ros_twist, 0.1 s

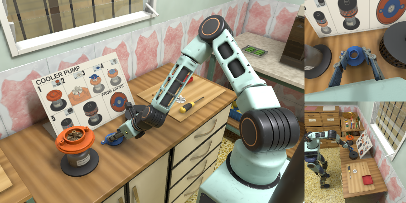R 575 81 883, 69 11 -71, 15 -99 0, 52. Base. Camera -81 547 1637, 56 -59 -59, -71 -70 3

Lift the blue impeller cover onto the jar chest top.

twist: {linear: {x: -0.094, y: 0.003, z: 0.151}, angular: {x: 0.02, y: -0.01, z: 0.04}}
gripper: {position: 0.034}
cmd_vel: {linear: {x: 0.000, y: 0.000}, angular: {z: 0.00}}
